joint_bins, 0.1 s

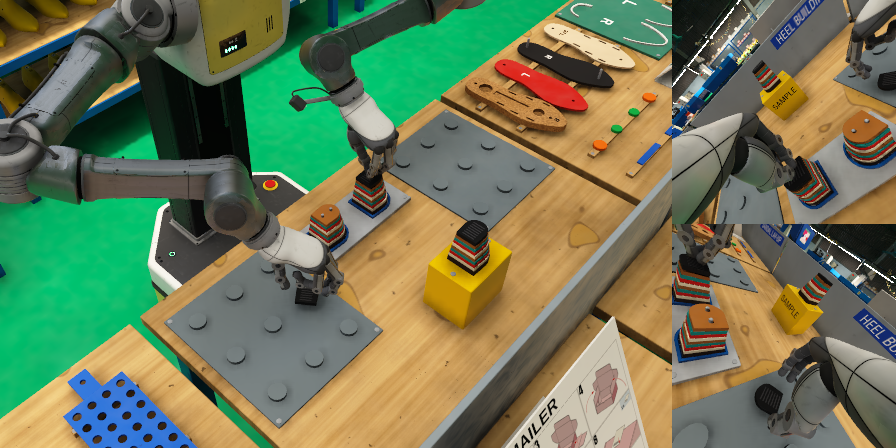R joints 51 81 -56 119 74 -47 19, 614 -320 853, 0 0 -100, 81 59 0, 55, tips 13 15 134, 26 87 136, 7 86 135, -11 43 71. L joints 94 28 -84 121 59 -98 111, 543 -69 909, 0 13 -99, -100 -1 0, 0, tips 18 -45 134, 26 -55 135, 6 -54 134, -11 -45 65. Torso joints 605. Base. Camera 1171 -839 1837, -46 49 -74, 73 68 0

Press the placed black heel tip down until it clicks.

128 128 128 128 127 128 128 134 128 129 128 128 127 128 128 127 128 128 128 128 127 128 127 128 127 128 128 1 128 128 128 128 128 128 128 128 128 128 128 128 128 128 128 128
